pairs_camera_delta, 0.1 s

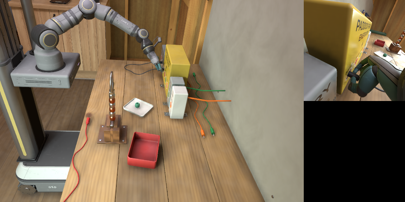R 56 -170 1262, 47 69 55, 8 59 -81, 3, tips 11 28 90, 15 48 92, 6 38 52. Base. Camera 644, 8 -81 -58

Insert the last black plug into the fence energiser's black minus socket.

position x=-4 y=+1 z=+0 rotation rx=+0.1 ry=-0.4 rz=-0.2 grip=-3 thumb thumb_x=+4 thumb_y=+12 thumb_z=-5 index index_x=+3 index_y=-13 index_z=-7 middle middle_x=+0 middle_y=+0 middle_z=+0 | base forward=+0 left=+0 turn_left=+0.0
